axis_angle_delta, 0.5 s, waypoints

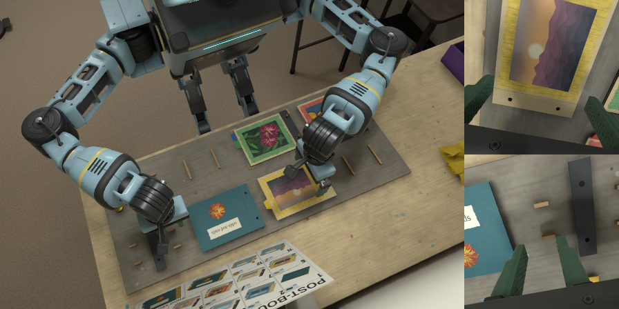R 548 -337 70, -1 0 -100, 1 -100 0, 36. L 564 56 75, 0 1 -100, -100 1 0, 110. Base. Camera 847 -250 954, -43 14 -89, 39 92 -4

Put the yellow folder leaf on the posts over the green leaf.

right position: 2.4 -6.6 -0.2; rotation: -0.83 -0.55 -0.09 0.3
left position: 0.0 0.0 0.0; gripper: 11.0
